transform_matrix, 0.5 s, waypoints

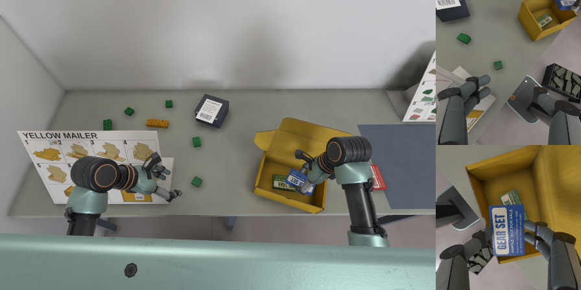R 381 -268 128, 6 11 -99, 87 -50 0, 51, tips 0 -35 146, 12 33 146, -12 33 146. L 336 152 186, 23 -47 -85, -76 -64 14, 61, tips 0 40 146, 12 -38 146, -12 -38 146. Base. Head 2 60. Camera 119 2 802, 50 2 -87, 3 -100 0
right matrix: 0.492 0.868 0.059 0.381 0.862 -0.496 0.106 -0.268 0.122 -0.002 -0.993 0.128; gripper: 0.051; thumb: 0.000 -0.035 0.146; index: 0.012 0.033 0.146; middle: -0.012 0.033 0.146
left matrix: 0.611 -0.758 0.230 0.336 -0.615 -0.637 -0.466 0.152 0.499 0.143 -0.855 0.186; gripper: 0.061; thumb: 0.000 0.040 0.146; index: 0.012 -0.038 0.146; middle: -0.012 -0.038 0.146
base: 0.000 0.000 0.000
head: 0.034 1.047

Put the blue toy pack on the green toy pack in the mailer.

right matrix: 0.492 0.868 0.060 0.381 0.862 -0.496 0.107 -0.268 0.123 0.000 -0.992 0.128; gripper: 0.036; thumb: 0.000 -0.024 0.143; index: 0.012 0.024 0.145; middle: -0.012 0.023 0.144
left matrix: 0.611 -0.758 0.230 0.335 -0.615 -0.637 -0.465 0.152 0.499 0.143 -0.855 0.186; middle: -0.012 -0.038 0.147
base: 0.000 0.000 0.023
